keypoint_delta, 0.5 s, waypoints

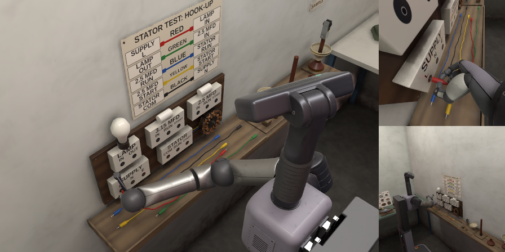R -238 1088 782, -68 65 33, 69 42 59, 1, tips 13 29 91, 15 47 93, 5 38 53, -9 36 47. Base. Camera 1181, -1 70 72, 100 1 0

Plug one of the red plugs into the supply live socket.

R502499500502501504496498498t504519489i504482487m500500499r500499501
